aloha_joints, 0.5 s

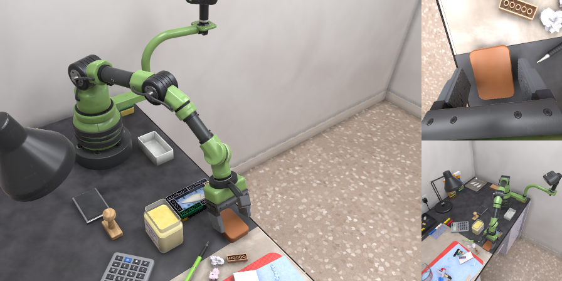R joints -19 75 58 -23 32 24, 463 140 39, 37 0 -93, 0 -100 0, 73. Camera 933 -290 807, -62 47 -63, 59 81 2
[-0.338, 1.301, 1.010, -0.410, 0.558, 0.414, 0.78]

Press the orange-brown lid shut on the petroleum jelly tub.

[-0.337, 1.360, 0.974, -0.414, 0.531, 0.434, 0.78]
